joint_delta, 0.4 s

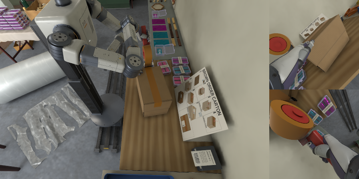R joints 69 6 -82 109 -151 85 97, 513 134 1157, 96 21 -18, -24 31 -92, 0, tips 51 70 101, 17 34 80, 5 31 78, -8 25 76, -17 24 75. L joints 40 17 -104 120 -24 -93 88, 346 -60 953, 36 -10 -93, -89 26 -37, 29, tips 56 -104 74, 27 -143 97, 5 -153 102, -17 -144 99, -40 -123 85. Torso joints 854. Base. Camera 433 -711 1719, -5 56 -82, 100 3 -5

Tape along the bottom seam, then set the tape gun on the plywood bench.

R503501495495507507488500t497515484i499500497m500500498r499500498l505500494 L500501510493539511495485t499500501i499505506m501513513r499500498l500500500 B500500500
